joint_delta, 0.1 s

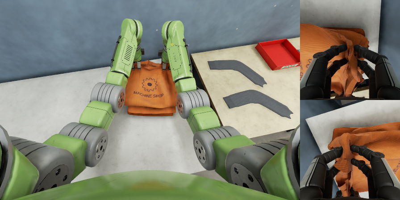R joints -11 25 32 53 132 129 -36, 637 -95 143, 13 0 -99, -99 -1 -13, 3, tips 19 -11 145, 18 8 144, -18 8 145, -18 -9 145. L joints -13 28 36 41 136 123 -30, 647 78 137, 10 1 -99, 99 1 10, 13, tips 18 15 146, 18 -14 146, -18 -13 146, -18 15 146. Torso joints 748. Base. Head 0 63. Camera 99 0 774, 45 0 -89, 0 -100 0

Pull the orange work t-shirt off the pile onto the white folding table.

R500500500500500500500497t500513494i500482491m500481490r500519491 L500500500500500500500493t500495499i500506498m500505498r500494498 B500500500
